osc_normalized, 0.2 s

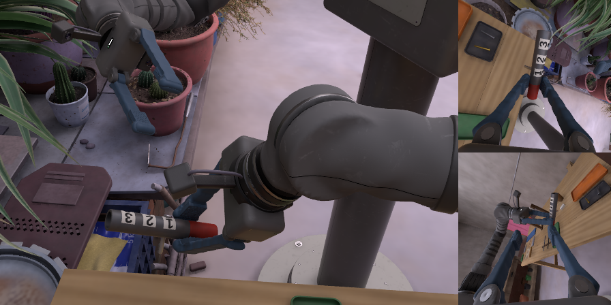R 549 46 259, 7 99 -11, 57 -13 -81, 60. L 579 199 175, 33 -49 -80, -42 -84 35, 24. Camera 715 544 637, -36 -65 -67, -87 49 0

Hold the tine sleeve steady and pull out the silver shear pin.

[0.112, 0.226, -0.044, 0.000, 0.000, 0.000, 0.03, -0.056, 0.087, 0.108, -0.241, -0.031, 0.032, 1.00]
